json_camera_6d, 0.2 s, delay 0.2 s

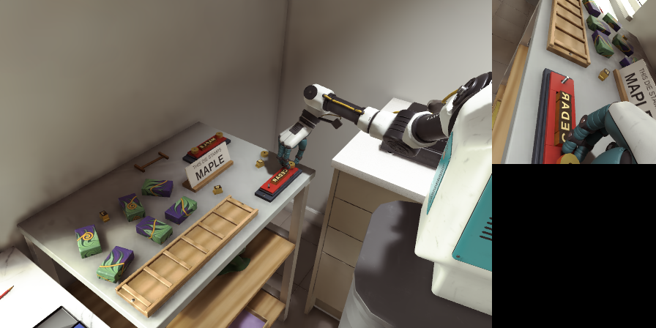R 150 -4 1310, -4 82 57, -86 27 -44, 22, tips 15 28 124, 24 65 125, 6 65 125, -10 40 66, -22 40 59. Base. Camera 1654, 4 -82 -58
{"arm": {"position": [0.150, -0.004, 1.310], "rotation": [0.515, 0.508, -0.690, -0.856, 0.266, -0.443], "gripper": 0.022, "thumb": [0.015, 0.028, 0.124], "index": [0.024, 0.065, 0.125], "middle": [0.006, 0.065, 0.125], "ring": [-0.010, 0.040, 0.066], "little": [-0.022, 0.040, 0.059]}, "base": [0.000, 0.000, 0.000]}

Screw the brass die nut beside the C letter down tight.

{"arm": {"position": [0.151, -0.003, 1.313], "rotation": [0.239, 0.564, -0.791, -0.970, 0.108, -0.217], "gripper": 0.004, "thumb": [0.016, 0.043, 0.119], "index": [0.023, 0.059, 0.123], "middle": [0.006, 0.058, 0.122], "ring": [-0.010, 0.040, 0.063], "little": [-0.021, 0.040, 0.056]}, "base": [0.000, 0.000, 0.000]}
